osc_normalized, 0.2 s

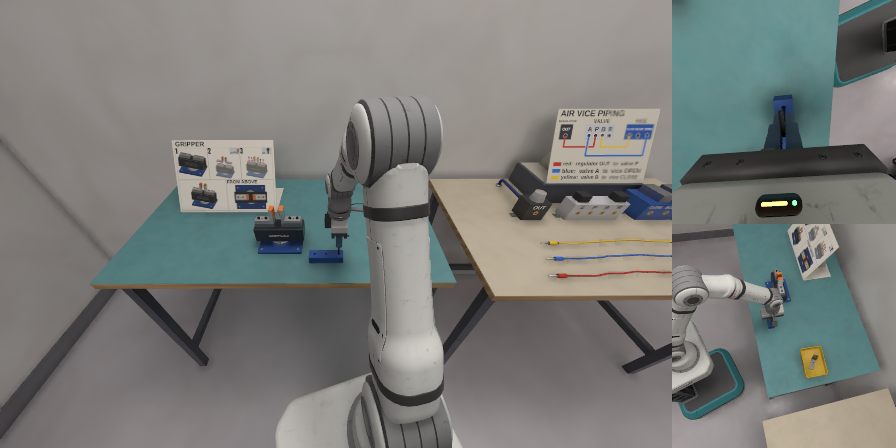R 544 -46 87, 0 0 -100, -95 30 0, 4. Base. Head -17 41. Camera 4 126 669, 72 -21 -66, -29 -96 0

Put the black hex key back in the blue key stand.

[-0.001, 0.000, -0.012, 0.000, 0.000, 0.000, 1.00, 0.000, 0.000, 0.000, 0.000, 0.000]
